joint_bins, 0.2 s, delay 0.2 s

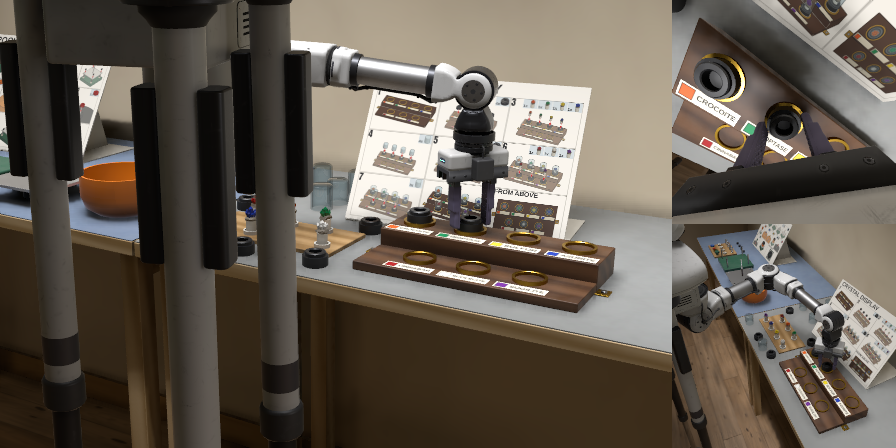R joints -10 95 95 101 86 84 54, 627 -334 869, 0 0 -100, 57 -82 0, 48. Torso joints 618. Base. Camera -992 -512 1355, 93 24 -29, 25 -97 0

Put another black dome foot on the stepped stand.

128 128 127 128 127 128 128 149 128 128 128 128
